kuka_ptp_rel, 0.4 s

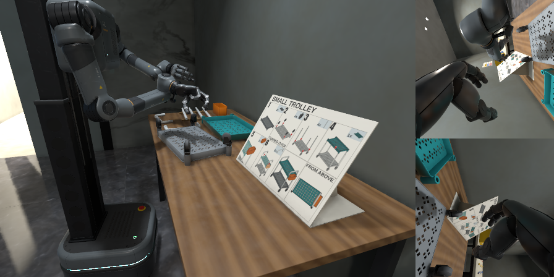R joints 7 7 -51 97 -63 -98 33, 477 -122 196, 15 -80 -58, 96 -1 27, 61, tips 16 8 124, 27 86 125, 6 86 125, -13 40 67. L joints -18 76 -24 133 18 17 -34, 470 162 295, 90 -31 -31, 22 93 -28, 61, tips 17 -8 123, 27 -85 125, 6 -86 125, -13 -40 66. Torso joints 695. Base. Camera 409 -1075 413, 11 93 -35, 99 -12 0

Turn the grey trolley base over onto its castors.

R: GRIP(61.8)
L: PTP_REL {A1 -0.04, A2 0.02, A3 0.03, A4 -0.01, A5 0.01, A6 0.05, A7 0.00}
L: GRIP(61.6)
SET_base({forward 0.1, left 0.0, turn_left -11.27})
